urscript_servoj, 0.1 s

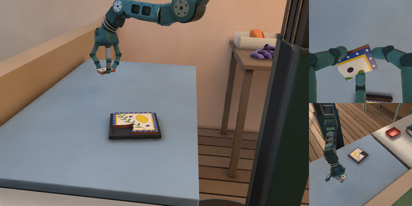R joints 28 24 69 15 -54 156, 533 -214 111, 1 0 -100, -99 15 -1, 48, tips 0 -34 152, 26 15 151, -29 17 152. Torso joints 790. Base. Camera 229 915 452, 9 -92 -39, -99 -11 3
servoj([0.4872, 0.4115, 1.2010, 0.2627, -0.9511, 2.7262])
rq_move(173)
set_thumb([0.000, -0.034, 0.152])
set_index([0.026, 0.015, 0.151])
set_middle([-0.029, 0.017, 0.152])
set_torso([0.790])
set_base([0.000, 0.000, 0.0000])

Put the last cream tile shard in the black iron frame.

servoj([0.4676, 0.3059, 1.3364, 0.4060, -0.9846, 2.4853])
rq_move(198)
set_thumb([0.000, -0.025, 0.150])
set_index([0.024, 0.013, 0.151])
set_middle([-0.021, 0.006, 0.149])
